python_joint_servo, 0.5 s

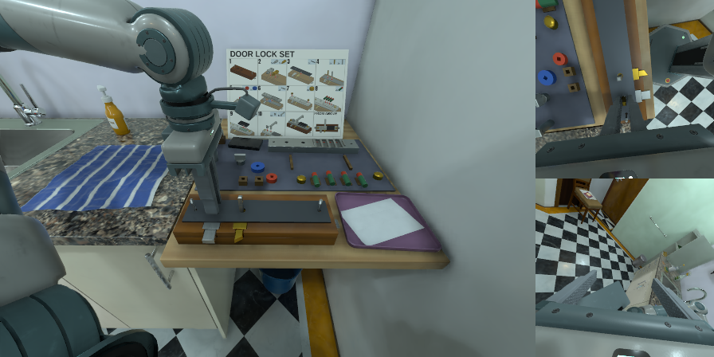R joints 147 -7 0 117 118 -75 36, -145 -1 443, -37 78 -51, 60 62 52, 128. L joints 145 52 -115 140 126 -81 9, 349 240 61, 0 0 -100, -93 -37 0, 16. Torso joints 528. Base. Head 22 39. Camera 132 34 348, 72 30 -63, 38 -92 0
right.servo_j([2.560, -0.121, 0.006, 2.033, 2.065, -1.313, 0.621])
right.gripper.move(0.128)
left.servo_j([2.535, 0.910, -2.004, 2.435, 2.208, -1.413, 0.153])
left.gripper.move(0.016)
torso.move(0.528)
base.move(0.000, 0.000, 0.000)
head.move(0.391, 0.676)

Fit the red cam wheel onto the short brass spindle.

right.servo_j([2.560, -0.121, 0.006, 2.035, 2.065, -1.312, 0.622])
left.servo_j([2.580, 0.897, -1.991, 2.367, 2.272, -1.461, 0.124])
